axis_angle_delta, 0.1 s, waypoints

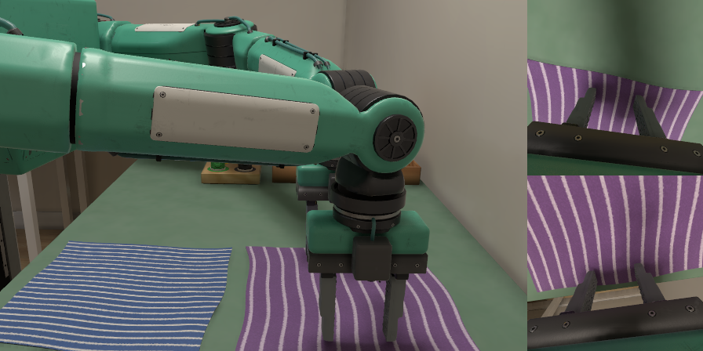R 691 -397 23, 1 1 -100, 99 15 1, 53. L 661 -197 22, 0 0 -100, 99 16 0, 53. Base. Camera 664 -848 321, -15 94 -29, 99 16 1

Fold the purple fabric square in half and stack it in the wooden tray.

right position: 0.0 0.0 -0.2; rotation: -0.03 -0.17 -0.98 0.5
left position: 0.0 0.0 -0.2; rotation: 0.57 0.16 -0.81 0.3
base: 0.0 0.0 0.0
